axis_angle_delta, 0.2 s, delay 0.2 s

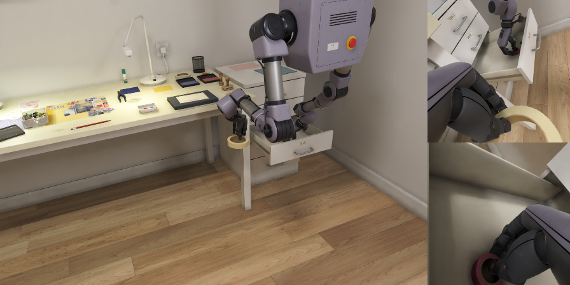R 427 -219 379, 0 0 -100, 73 68 0, 2, tips 15 37 124, 21 55 124, 5 52 125, -11 49 122, -29 51 109. L 290 192 609, 0 0 -100, -52 86 0, 6, tips 15 -34 125, 21 -55 126, 5 -54 125, -11 -49 122, -29 -49 109. Base. Camera -921 911 1302, 81 -38 -46, -45 -89 -7

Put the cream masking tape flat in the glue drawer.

right position: 0.0 0.0 0.0; gripper: 0.6; thumb: 0.0 -0.2 0.0; index: 0.0 0.2 0.0; middle: 0.0 0.2 0.0; ring: 0.0 0.2 0.0; little: 0.0 0.2 0.0
left position: 0.0 0.0 0.0; gripper: 0.0; thumb: 0.5 -3.3 -1.5; index: -0.2 2.2 -1.0; middle: 0.0 0.8 -0.4; ring: 0.0 0.5 -0.2; little: 0.0 0.0 0.0
base: 0.0 0.0 0.0
